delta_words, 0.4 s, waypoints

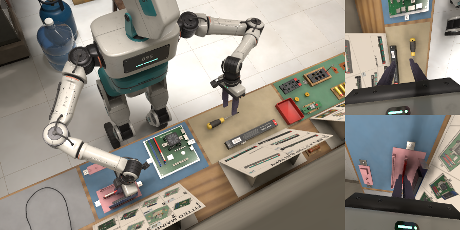R -124 1298 225, -28 95 -14, 45 0 -89, 5. L 374 1157 583, 19 94 -28, -50 34 79, 50. Base. Camera 1335, 8 90 42, 100 -9 0

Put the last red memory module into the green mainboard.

R right 10 up 36 away 9 ccw 8 tipright 4 close 5 L right 0 B500500500
